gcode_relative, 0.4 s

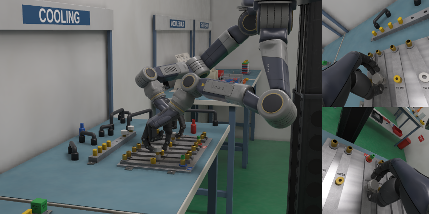R 396 -7 55, 0 0 -100, -85 52 0, 31, tips 15 24 124, 24 70 125, 6 70 125, -10 40 66, -22 39 60. L 444 195 57, 1 0 -100, -98 -18 -1, 31, tips 15 -24 124, 24 -70 125, 7 -69 125, -10 -41 66, -22 -39 60. Base. Camera 379 1584 440, 4 -98 -18, -100 -4 0

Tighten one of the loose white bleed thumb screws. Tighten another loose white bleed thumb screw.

T1 G91 G1 X0.0 Y0.0 Z0.0 A0.0 B0.0 C0.0 S21.3
T1 M100 (thumb) -0.1 4.4 0.0
T1 M100 (index) -1.0 -4.5 0.0
T1 M100 (middle) 0.0 -5.0 0.0
T2 G91 G1 X-0.4 Y0.2 Z0.1 A0.0 B0.0 C0.0 S20.6
T2 M100 (thumb) 0.2 -4.7 0.0
T2 M100 (index) -0.2 5.4 -0.1
T2 M100 (middle) -0.3 6.3 -0.1
